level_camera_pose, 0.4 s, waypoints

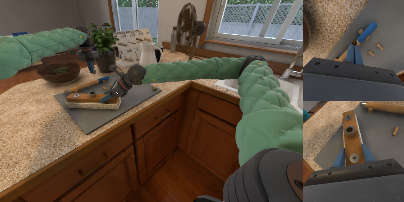R -231 348 529, -81 58 4, 5 0 100, 48. L -373 312 770, -1 100 1, 97 1 -26, 3. Base. Camera 410, 0 58 82, 100 0 0
R442587382419558504505500600048 L407578442499600501597501474003 B500500500

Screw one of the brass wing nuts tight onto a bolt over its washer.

R442587382419558504505500600038 L408566427500600501590500543000
